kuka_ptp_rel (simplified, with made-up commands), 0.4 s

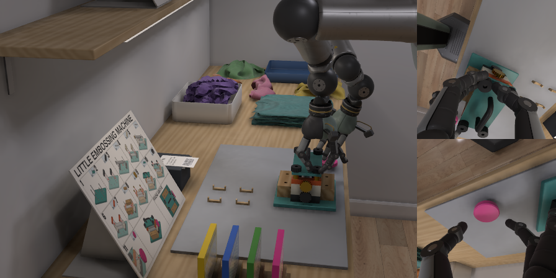R joints 81 32 -131 135 -73 -55 122, 323 -210 68, 33 -10 -94, 28 96 -1, 70, tips 0 -45 145, 23 103 129, 0 43 147, -23 101 131. L joints 95 19 -118 124 -65 -11 33, 357 71 132, 0 0 -100, 93 37 0, 22, tips 0 18 144, 23 -6 144, 0 -22 147, -23 -89 140. Torso joints 877. Base. Camera 337 1568 765, 19 -92 -35, -98 -21 -1

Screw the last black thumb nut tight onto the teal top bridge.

R: PTP_REL {A1 -0.49, A2 0.09, A3 -0.10, A4 -0.59, A5 0.71, A6 -0.38, A7 -0.89}
R: GRIP(70.5)
L: PTP_REL {A1 2.80, A2 -2.43, A3 -3.93, A4 -0.15, A5 4.07, A6 0.69, A7 -50.07}
L: GRIP(7.4)
L: SET_thumb({thumb_x 0.0, thumb_y 1.1, thumb_z 0.1})
L: SET_index({index_x 0.0, index_y -0.4, index_z 1.3})
L: SET_middle({middle_x 0.0, middle_y -1.2, middle_z 0.4})
L: SET_ring({ring_x 0.0, ring_y 2.2, ring_z 1.5})
SET_torso({t1 3.7})
